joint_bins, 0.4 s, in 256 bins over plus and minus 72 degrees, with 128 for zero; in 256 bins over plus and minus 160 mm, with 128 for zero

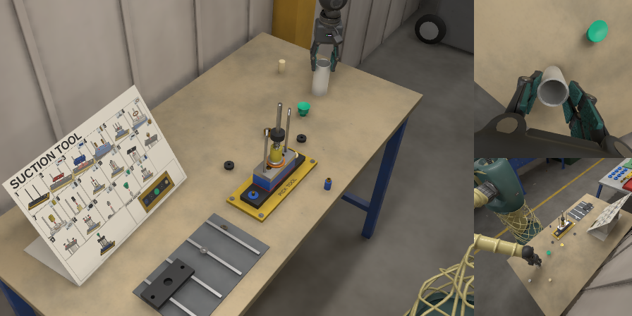R joints 133 53 20 101 -68 -55 -82, 710 -490 116, 0 0 -100, 95 30 1, 49. Torso joints 629. Base. Camera 501 951 1058, 24 -68 -69, -94 -34 1

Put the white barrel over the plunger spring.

133 126 131 131 130 123 132 90 128 128 128 128
